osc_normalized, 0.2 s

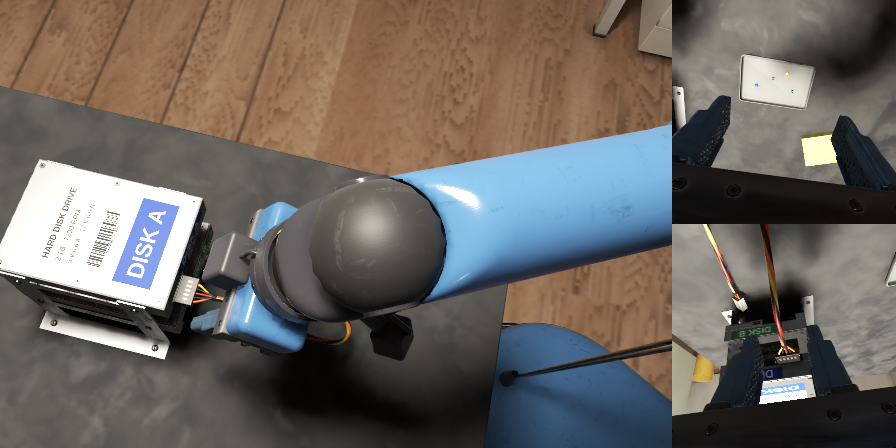R 556 -17 112, 49 -1 -87, 2 100 0, 42. L 557 194 161, 0 0 -100, 0 100 0, 94. Camera 455 127 665, 4 -38 -92, -97 -22 5

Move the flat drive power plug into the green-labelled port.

[0.068, -0.001, -0.040, 0.000, 0.000, 0.000, 0.11, 0.000, 0.000, 0.000, 0.000, 0.000, 0.000, -1.00]
